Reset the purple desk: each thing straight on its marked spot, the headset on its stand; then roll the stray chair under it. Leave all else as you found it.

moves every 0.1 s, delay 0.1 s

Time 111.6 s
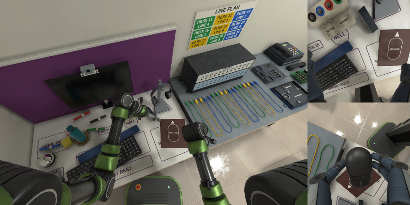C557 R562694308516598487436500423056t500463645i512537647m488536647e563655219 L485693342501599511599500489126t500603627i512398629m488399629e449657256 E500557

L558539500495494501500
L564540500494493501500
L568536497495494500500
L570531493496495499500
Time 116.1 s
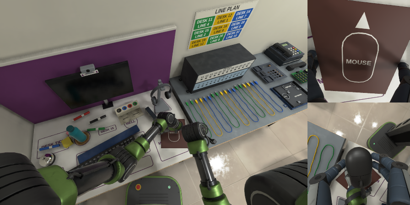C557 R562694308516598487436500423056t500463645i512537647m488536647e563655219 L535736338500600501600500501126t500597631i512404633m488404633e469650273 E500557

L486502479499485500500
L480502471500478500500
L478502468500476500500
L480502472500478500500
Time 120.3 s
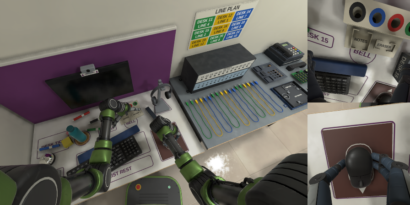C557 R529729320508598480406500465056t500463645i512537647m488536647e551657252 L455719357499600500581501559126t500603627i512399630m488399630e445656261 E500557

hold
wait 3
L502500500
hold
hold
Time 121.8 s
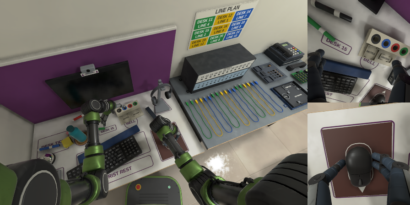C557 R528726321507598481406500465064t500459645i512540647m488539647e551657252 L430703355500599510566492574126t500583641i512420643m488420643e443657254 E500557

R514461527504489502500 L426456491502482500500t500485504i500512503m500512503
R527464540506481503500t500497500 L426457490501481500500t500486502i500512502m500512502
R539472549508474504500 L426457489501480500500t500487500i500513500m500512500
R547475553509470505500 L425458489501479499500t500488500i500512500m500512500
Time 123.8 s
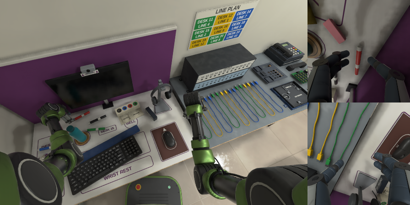C557 R560702360501600500441500419072t500455645i512544647m488544647e556656260 L357722359512599509443499582042t500529645i512470646m488470646e416646276 E500557

hold
hold
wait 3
R502500499
hold
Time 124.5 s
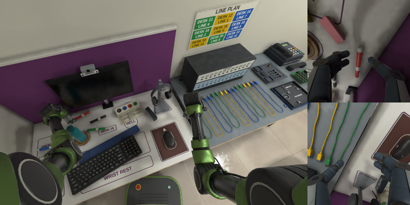C557 R560702360501600500441500419072t500455645i512544647m488544647e556656260 L358725360513599509443500582043t500531645i512470646m488470646e415645278 E500557

L501498499
hold
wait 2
L502508500t500496500i500505500m500504500
L503517501
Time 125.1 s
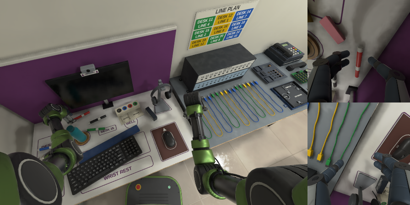C557 R560702360501600500441500419072t500455645i512544647m488544647e556656260 L358724360513599509443500582043t500531645i512471646m488470646e415645278 E500557

L503521501t500496500m500504500
L503518501t500496500i500504500m500504500
R501499499 L502510500t500496500i500504500m500504500
Lt500496500i500504500m500504500
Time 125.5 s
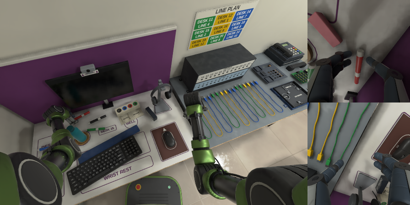C557 R560702360501600500441500419072t500455645i512544647m488544647e556656260 L359731360513599508443500582032t500525645i512476646m488475646e414643280 E500557

Lt500496500i500504500m500504500
Lt500496500m500504500
Lt500496500i500504500m500504500
Lt500496500m500504500
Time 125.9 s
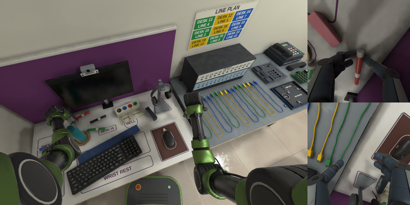C557 R560702360501600500441500419072t500455645i512544647m488544647e556656260 L358732361513599508443500582023t500520645i512480646m488481646e413643281 E500557

Lt500496500i500504500m500504500
Lt500496500m500504500
Lt500496500i500503500m500504500
Lt500496500i500503500m500504500
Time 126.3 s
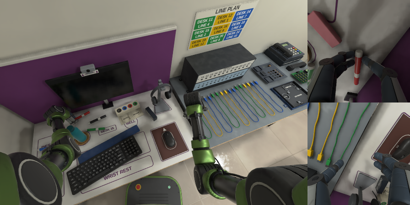C557 R560702360501600500441500419072t500455645i512544647m488544647e556656260 L358732361513599508443500582015t500516645i512482646m488484646e413643281 E500557

Lt500501500i500503501m500499500
Li500500501
Lt500494498i500502499m500505498
Lt500488495i500506497m500510497
Lt500484494i500510497m500512496
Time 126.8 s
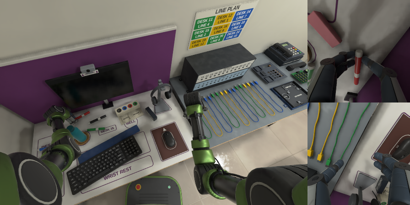C557 R560702360501600500441500419072t500455645i512544647m488544647e556656260 L358732361513599508443500582013t500514645i512484646m488485646e413643281 E500557

Lt500486494i500510497m500512496
Lt500487495
Lt500488495
hold
L501498498500501500500
L500489498499505502500
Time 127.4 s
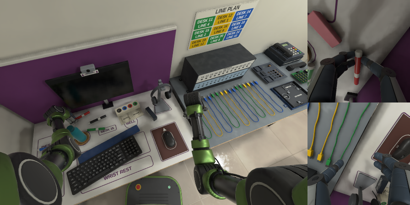C557 R560702360501600500441500419072t500455645i512544647m488544647e556656260 L358732361513599509443500582011t500513644i512484646m488486646e413643281 E500557

L498476496497512506500
L490463487493526513500
L482456476490539520500
L474454465487549524500
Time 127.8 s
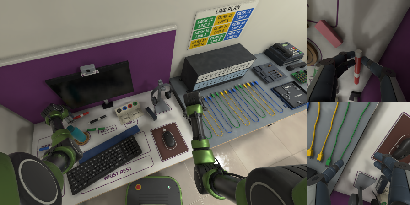C557 R560702360501600500441500419072t500455645i512544647m488544647e556656260 L357725359507600504455500589011t500513644i512484646m488486646e416645278 E500557

L471454460485553525500
L471456459484554524500
L474458461483554524500
L479459464483554523500
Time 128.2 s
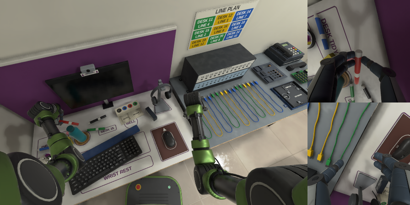C557 R560702360501600500441500419072t500455645i512544647m488544647e556656260 L347710346476597492512511599011t500513644i512484646m488486646e418649271 E500557

L484460468482554523500
L490462473481554522500
L496463478481554522500
L502465483480554521500
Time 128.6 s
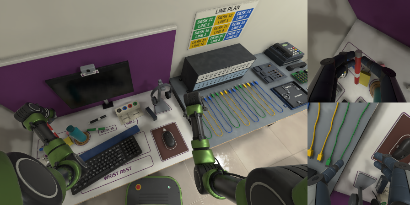C557 R560702360501600500441500419072t500455645i512544647m488544647e556656260 L340695334444583501565544562011t500513644i512484646m488486646e423652264 E500557

L507467487480554521500
L511469490479554520500
L514471492478554519500
L517475493478554519500
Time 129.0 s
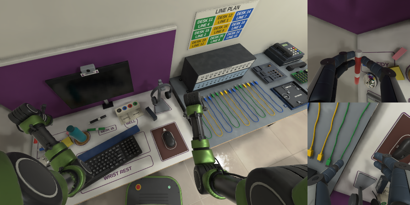C557 R560702360501600500441500419072t500455645i512544647m488544647e556656260 L341684331433571521574567509011t500513644i512484646m488486646e427654260 E500557

L519478493478554518500
L522483492477554518500
L523486491477554517500
L524493488476554516500
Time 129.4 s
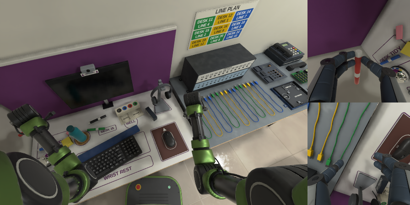C557 R560702360501600500441500419072t500455645i512544647m488544647e556656260 L347676329440565546543575450011t500513644i512484646m488486646e432656256 E500557

L525499485476554516500
L525509480475554515500
L525518474475554515500m500513495
L524530466474554514500
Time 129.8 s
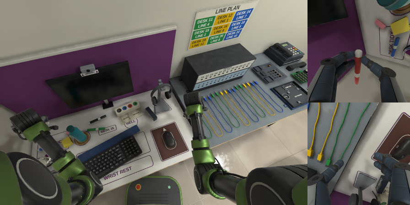C557 R560702361501600500441500419072t500455645i512544647m488544647e556656261 L357676324465573559478555419011t500513644i512484646m488486646e440657248 E500557

L523541458474554513500
L522552452474552512500
L520559449474549511500
L518564448476545510500
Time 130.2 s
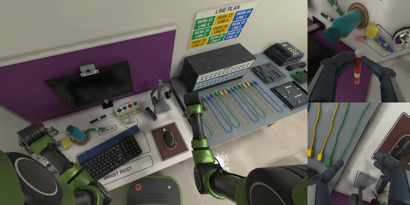C557 R560702361501600500441500419072t500455645i512544647m488544647e556656261 L365691310488586549424524439011t500513645i512484646m488486646e451658238 E500557

L515565449477542509500
L512565452479539507500
L510562458481535506500
L507554468486527505500
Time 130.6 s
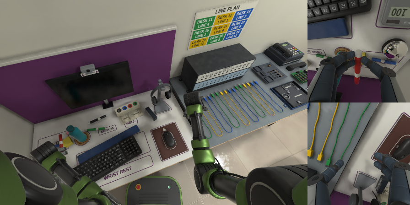C557 R560702361501600500441500419072t500455645i512544647m488544647e555656261 L370711294499595530403506475011t500513645i512484646m488486646e459657234 E500557

L505544478490517504500
L502532488495509502500
L501523495
L500513498
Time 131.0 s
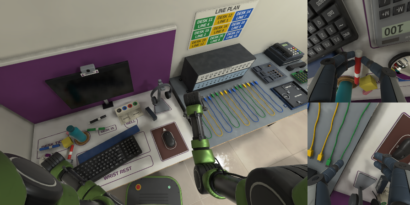C557 R560702361501600500441500419072t500455645i512544647m488544647e555656261 L372729285500599516400500501011t500513645i512484646m488486646e462656233 E500557

hold
hold
hold
L501499499t500494498i500505499m500507498
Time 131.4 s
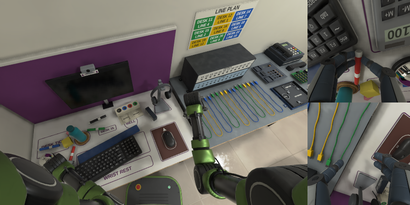C557 R560702361501600500441500419072t500455645i512544647m488544647e555656261 L372732285500599516400500501011t500513645i512484646m488486646e461656233 E500557

L501498499t500499500i500500501m500501500
Lt500501500i500498500m500498500
L500496499t500502500i500497500m500497500
L500486498t500503499i500496499m500496499
L498475500500501500500t500504500i500496500m500496500
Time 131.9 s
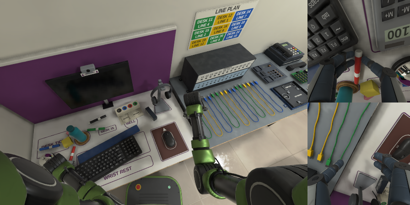C557 R560702361501600500441500419072t500455645i512544647m488544647e556656261 L372731285500599516400500501016t500515645i512482646m488483647e462656233 E500557

L490468516498504499500t500505500i500498500
L480467536496508498500t500504500m500498500
L471476559494511497500t500503500
L467487572493514496500m500499500
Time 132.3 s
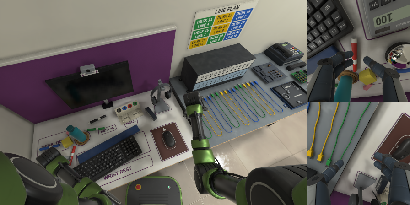C557 R560702361500600500441500419072t500455645i512544647m488544647e555656261 L366720295503599512400502509024t500521645i512479646m488480646e453658238 E500557

L468495580492516496500
L472495582492517496500
L481492581493515497500
L489490576494511498500
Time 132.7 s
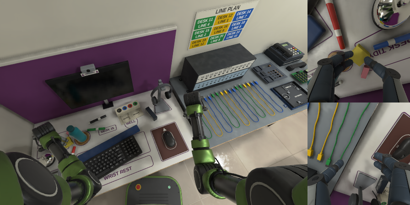C557 R560702361501600500441500419072t500455645i512544647m488544647e556656260 L357718322509600500404509527025t500521645i512479646m488479646e431655257 E500557

L497499560497507499500
L502510541
L505519520
L504519507
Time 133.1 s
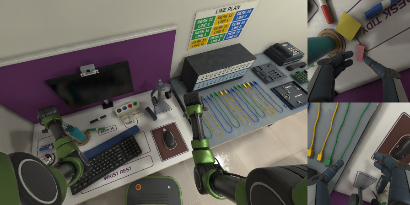C557 R560702360501600500441500419072t500455645i512544647m488544647e556656260 L356721339510599496406511532025t500521645i512479646m488479646e423650270 E500557

L503513501
hold
hold
hold
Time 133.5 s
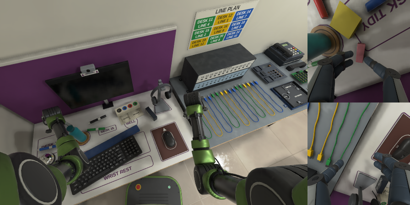C557 R560702360501600500441500419072t500455645i512544647m488544647e556656260 L357724340510599497406510532025t500521645i512479646m488479646e422650271 E500557

Lt500506500i500495500m500495500
hold
hold
Lm500498500
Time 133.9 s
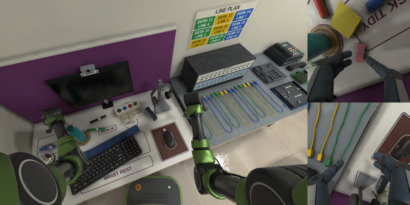C557 R560702360501600500441500419072t500455645i512544647m488544647e556656260 L357724340510599497406510532034t500526645i512475646m488476646e422650271 E500557

L500500499
L501508499
L502516498
L502520498
L502518498
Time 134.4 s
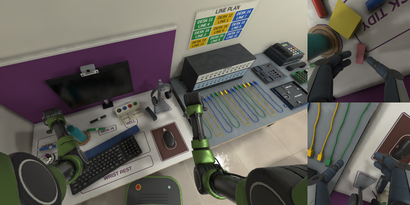C557 R560702360501600500441500419072t500455645i512544647m488544647e556656260 L357728340510599497406511532036t500527645i512474646m488474647e422650271 E500557

L501511499
hold
Lt500500501
R501500499
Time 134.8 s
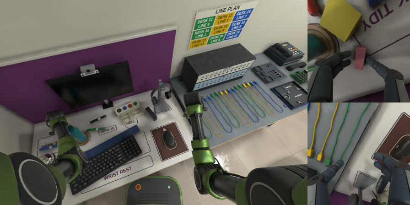C557 R560702360501600500441500419072t500455645i512544647m488544647e556656260 L357731340510599497406510532035t500527645i512474646m488474647e421649272 E500557

Lt500501501
Lt500497500i500503500m500504500
Lt500496500i500504500m500505500
Lt500496500
Lt500496500i500504500m500505500
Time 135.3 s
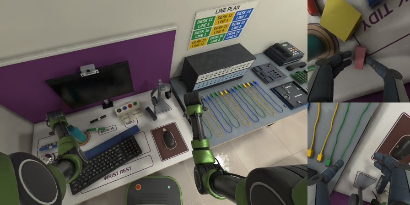C557 R560702360501600500441500419072t500455645i512544647m488544647e556656260 L357731340510600497406510532029t500524645i512477646m488478647e421649272 E500557

L502500498t500496500i500504500m500505500
Lt500496500i500504500m500505500
Lt500496500i500504500m500505500
Lt500501500i500504500m500502500
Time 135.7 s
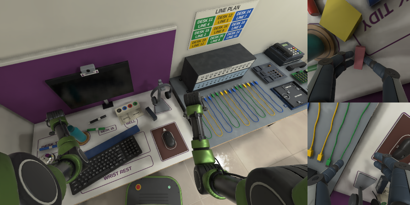C557 R560702360501600500441500419072t500455645i512544647m488544647e556656260 L357731340510599497406510532021t500520645i512481646m488483647e422650272 E500557

L501500499i500504501m500499500
Lt500498500i500501500m500502499
Lt500493498i500502498m500506498
Lt500490497i500505497m500509497
Lt500489496i500507497m500509497
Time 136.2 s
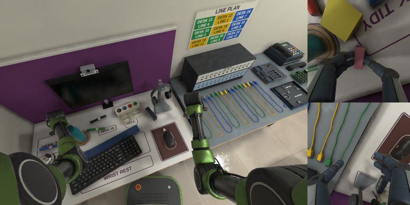C557 R560702360501600500441500419072t500455645i512544647m488544647e556656260 L357732340510599497406510532018t500519645i512483646m488484646e422650272 E500557

Lt500491497
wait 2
L502493502500495500500
L505487505500489500500
L509488510500479500500
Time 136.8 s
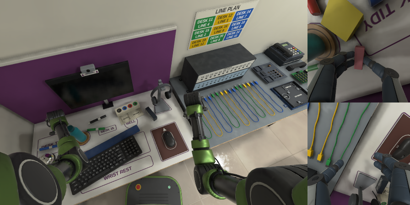C557 R560702360501600500441500419072t500455645i512544647m488544647e556656260 L358730340510599498404511528017t500518644i512483646m488484646e422649272 E500557

L513495511500471500500
L513500510499470500500
L510501508499475500500
L506504504
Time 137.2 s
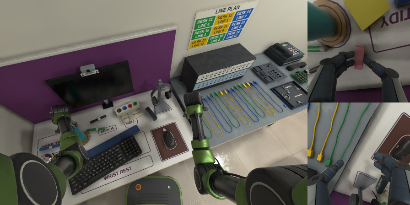C557 R560702360501600500441500419072t500455645i512544647m488544647e556656260 L361729343511599500401511499017t500518644i512483646m488484646e422648275 E500557

L502508501500494500500
L501508499
L501504499
hold
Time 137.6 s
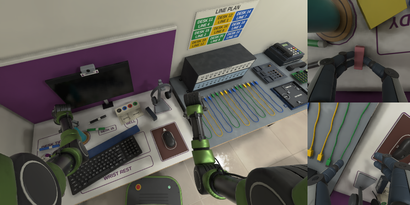C557 R560702360501600500441500419072t500455645i512544647m488544647e556656260 L362732344511599501401511490017t500518644i512483646m488484646e421647279 E500557

hold
L501499499t500494498i500505498m500507498
L501498499t500498499i500502499m500502499
L501497499t500501500i500499500m500499500
L500495499t500502500i500498500m500498500
L499487499t500503500i500497500m500497500
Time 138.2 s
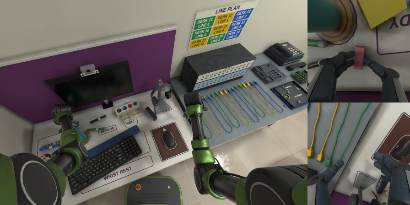C557 R560702360501600500441500419072t500455645i512544647m488544647e556656260 L362731344511599501401511490019t500519644i512483646m488483646e421647278 E500557

L497478498500497500500t500504500i500496500m500496500
L492473491501484499500t500510500i500490500m500488500
L486474482501468498500t500508501i500491501
L480486471502454498500t500506501
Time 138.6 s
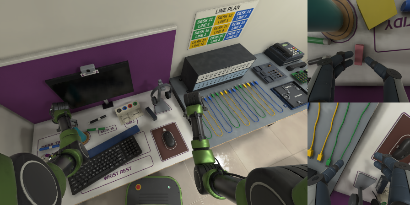C557 R560702360501600500441500419072t500455645i512544647m488544647e556656260 L361726344511599502402511485030t500524645i512477646m488478647e421647277 E500557

L475498464501447498500
L472505458501444498500i500498500
L471503457500444498500t500501500
L474496456499444499500
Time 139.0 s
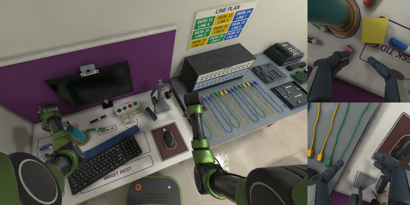C557 R560702360501600500441500419072t500455645i512544647m488544647e556656260 L353723333510599510427514433042t500530646i512471647m488470647e417646276 E500557

L478489456498444500500
L485484459497446500500
L491483465497451500500
L496494476497461500500
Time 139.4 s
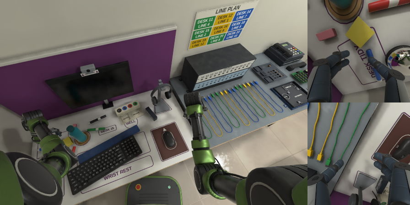C557 R560702360501600500441500419072t500455645i512544647m488544647e556656260 L345721318502599514484514402044t500531646i512470647m488470647e411645273 E500557

L499507486497472500500
L500515495498484500500
L500515499
L501510500
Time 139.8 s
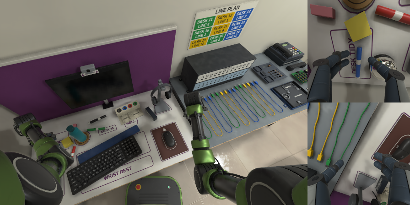C557 R560702360501600500441500419072t500455645i512544647m488544647e556656260 L344723312498599510524510403044t500531646i512470647m488470647e407644272 E500557

hold
hold
hold
L500509501t500495500i500505500m500505500
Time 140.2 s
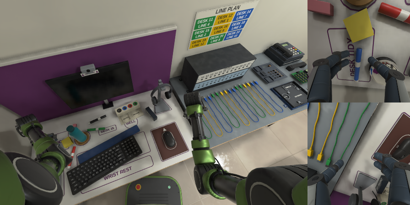C557 R560702360501600500441500419072t500455645i512544647m488544647e556656260 L344725312498599510525510404044t500531646i512470647m488470647e407643273 E500557

L499518503
L499522503t500495500i500505500m500505500
L499518503t500495500i500505500m500505500
L500510501t500495500i500505500m500505500
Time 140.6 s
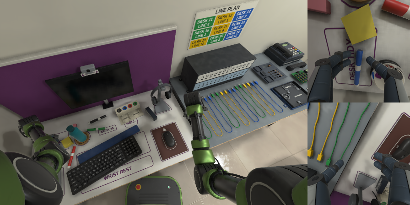C557 R560702360501600500441500419072t500455645i512544647m488544647e556656260 L343730313498599510524510404033t500526646i512475647m488475647e403640276 E500557

Lt500495500i500505500m500505500
Lt500496500i500505500m500505500
Lt500496500i500505500m500505500
Lt500496500i500505500m500505500
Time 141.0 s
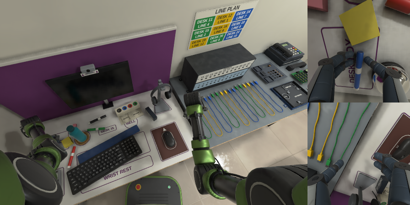C557 R560702361501600500441500419072t500455645i512544647m488544647e555656261 L342732314498599510524510404022t500520645i512481647m488481647e402639277 E500557

Lt500496500i500505500m500505500
Lt500496501i500505500m500505500
Lt500497501i500505500m500505500
Lt500501500i500501499m500501499
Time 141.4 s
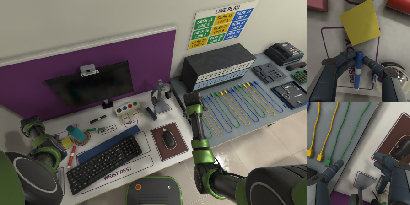C557 R560702361501600500441500419072t500455645i512544647m488544647e556656261 L343732314498599510524510404014t500517645i512485647m488485647e402639277 E500557

Lt500495498i500505498m500504498
Lt500489495i500509496m500508496
Lt500486494i500511496m500511496
hold
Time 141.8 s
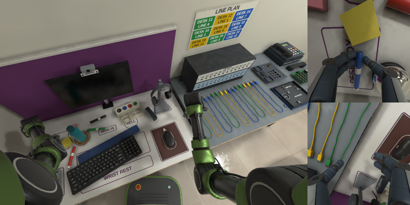C557 R560702361501600500441500419072t500455645i512544647m488544647e556656261 L343732314498599510524510404012t500516644i512487646m488487646e402639277 E500557

hold
L502491499i500511496m500511496
L502482498501500501500
L504477497502499503500
